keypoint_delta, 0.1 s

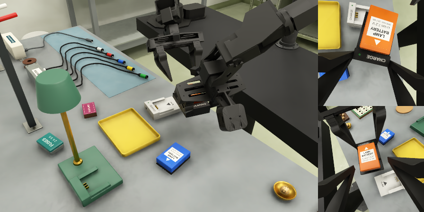R 59 352 589, 20 74 -64, -95 -1 -31, 66. L 94 394 502, -14 91 39, 95 1 32, 64. Camera 484, -1 61 79, 100 1 0

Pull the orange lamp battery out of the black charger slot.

R506514497498501499498499500 L500500500495500498506500502
